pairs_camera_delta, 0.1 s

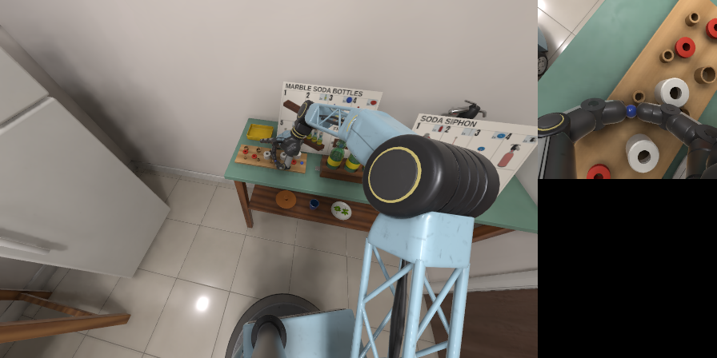R 32 -79 847, -45 56 70, -37 -83 43, 10, tips 0 -13 158, 30 125 157, 0 20 160, -30 124 158. Base. Head 83 55. Camera 675, 0 -57 -82

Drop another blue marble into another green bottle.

position x=+0 y=+0 z=+0 grip=-5 thumb thumb_x=+0 thumb_y=+0 thumb_z=-2 index index_x=+0 index_y=-8 index_z=+6 middle middle_x=+0 middle_y=-5 middle_z=-2 ring ring_x=+0 ring_y=-6 ring_z=+5 | head pan=-0.1 tilt=+0.0
